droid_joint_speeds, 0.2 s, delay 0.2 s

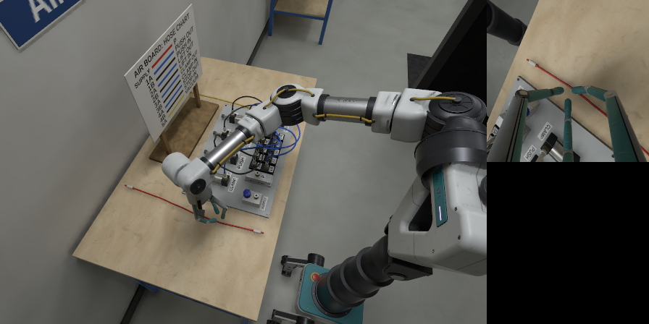R joints 72 15 -89 76 89 -92 59, 543 -16 910, -31 -1 -95, 95 4 -31, 20, tips 0 -16 199, 14 8 199, -14 9 199. Torso joints 491. Base. Camera 330 331 1841, 18 -53 -83, -95 -31 -1

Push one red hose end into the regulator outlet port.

[-0.02, -0.02, -0.07, -0.06, 0.01, 0.08, -0.03, 0.88, 0.000, 0.000, 0.000, 0.000, 0.000, 0.000, 0.000, 0.000, 0.000, -0.001, 0.000, 0.000, 0.00]
